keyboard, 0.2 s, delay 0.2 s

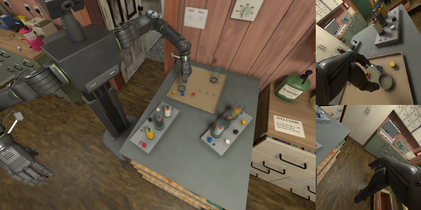R -402 477 111, 0 100 0, 75 0 -67, 81, tips 13 -10 103, 18 89 104, 3 90 105, -11 90 102, -24 88 86. L 142 678 695, 0 100 0, -14 0 99, 50, tips 13 -5 105, 20 -67 105, 5 -67 105, -8 -33 50, -18 -33 45. Base. Camera 1651, -3 81 58, 100 4 0

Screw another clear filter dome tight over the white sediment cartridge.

L> a2 r30 s4 x15 ring 0 0 -1 little 0 -1 -1
